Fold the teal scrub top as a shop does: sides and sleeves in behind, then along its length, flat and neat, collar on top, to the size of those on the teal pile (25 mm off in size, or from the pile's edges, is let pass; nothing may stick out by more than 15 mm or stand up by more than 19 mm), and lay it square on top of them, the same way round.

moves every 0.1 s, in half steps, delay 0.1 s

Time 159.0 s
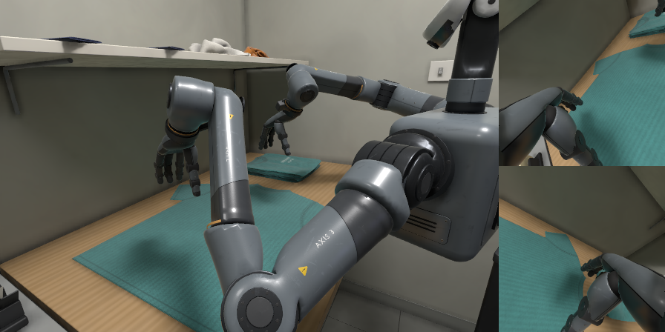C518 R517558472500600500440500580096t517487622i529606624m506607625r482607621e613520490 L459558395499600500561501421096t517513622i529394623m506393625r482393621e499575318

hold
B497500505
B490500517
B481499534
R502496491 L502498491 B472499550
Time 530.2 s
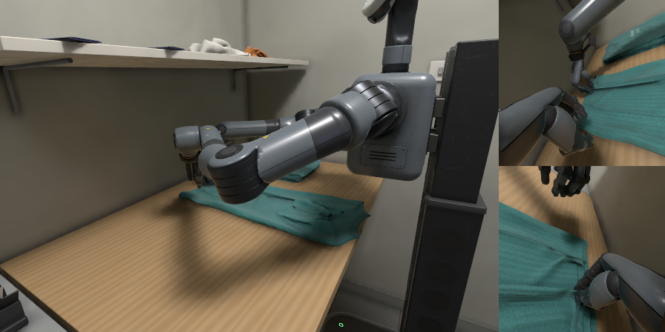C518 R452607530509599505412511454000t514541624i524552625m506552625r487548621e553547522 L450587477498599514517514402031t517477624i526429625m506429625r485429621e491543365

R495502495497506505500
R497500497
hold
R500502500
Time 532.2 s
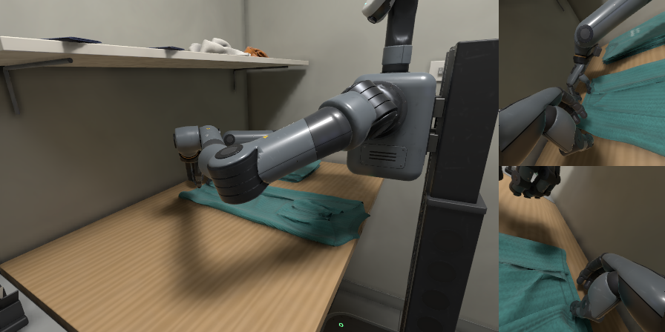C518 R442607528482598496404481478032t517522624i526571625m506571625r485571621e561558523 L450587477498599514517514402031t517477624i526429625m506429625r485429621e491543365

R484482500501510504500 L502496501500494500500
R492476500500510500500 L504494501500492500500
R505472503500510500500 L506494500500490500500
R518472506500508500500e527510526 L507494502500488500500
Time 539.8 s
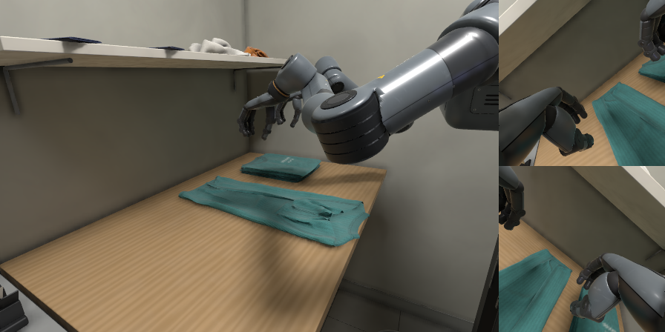C518 R530542500485599509415483550032t517523624i526571625m506571625r485571621e634543505 L503542456486598510582517445031t517477624i526429625m506429625r485429621e534521349

R514510492499498498500 L512510491499502498500
R522514488 L519516485
R525518485499496498500 L522518482498504499500
R529522484498496499500 L526522479498504499500
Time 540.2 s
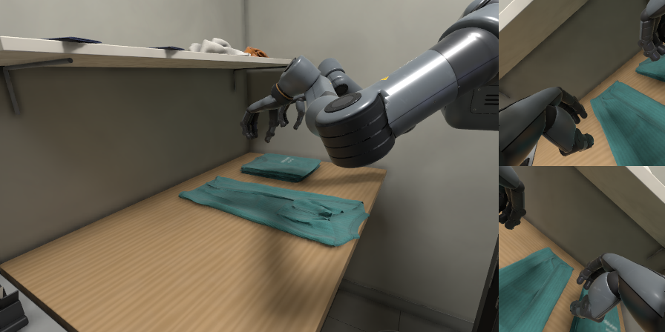C518 R533544498486599508414484549032t517523624i526571625m506571625r485571621e636544505 L506544454487599510581516444031t517477624i526429625m506429625r485429621e535522347

R533524483497496497500 L527524476497504497500
R534526481499496496500 L533526475497504497500
R536526480499494496500 L534528472497506497500
R538528480497494497500 L534528472499506496500
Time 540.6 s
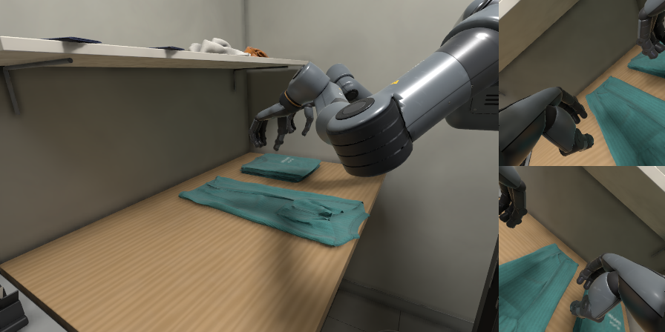C518 R540550494488599507412486546032t517523624i526571625m506571625r485571621e643547504 L512550449489599508580514441031t517477624i526429625m506429625r485429621e538523341

R540530477497494497500 L536528472499504496500
R541532477499494496500 L538532470497504497500
R541532477498496494500 L538532470497506497500e518496466
R541532477497496495500 L536532470497506497500e516492467
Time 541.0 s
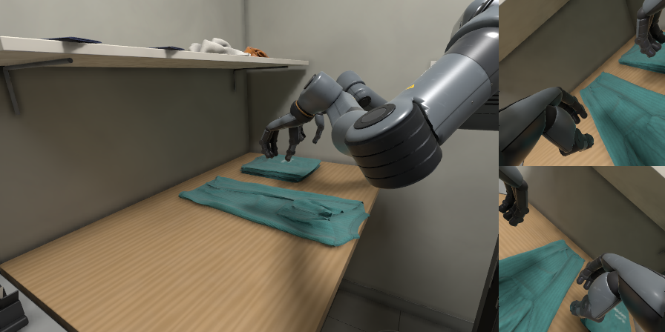C518 R549556489490599505410489542032t517523624i526571625m506571625r485571621e653549502 L520556442491599507577511438031t517477624i526429625m506429625r485429621e543525334

R541532477497494497500 L536532470497506497500
R540530477499494496500 L536530472497506497500
R538528480499496496500e541496498 L536530472497504497500
R536528480497496497500 L533528475497504497500
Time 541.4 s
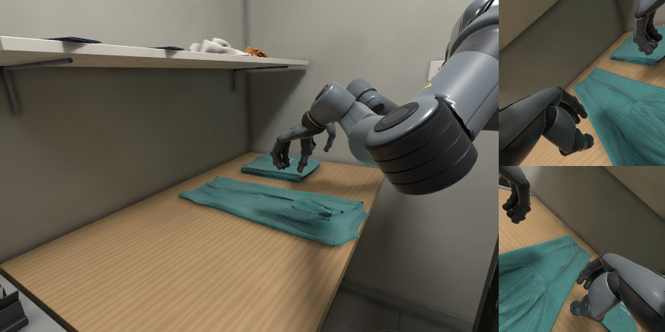C518 R558563484493600503408492539032t517523624i526571625m506571625r485571621e663550500 L528563436494600505575508434031t517477624i526429625m506429625r485429621e547523327

R534528481497494497500 L529526476497504497500
R530524482499494496500 L527524478497504497500
R527520485 L526522479497504497500
R522518488499498498500 L522518482498504499500
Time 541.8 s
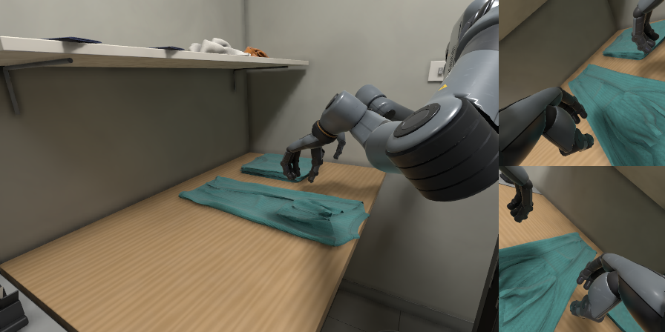C518 R565569480495600502407495536032t517523624i526571625m506571625r485571621e671549499 L534569431496600504573505432031t517477624i526429625m506429625r485429621e551523322

R518516489499498498500 L517514485498504499500
R513508493499498498500 L510510491
hold
hold
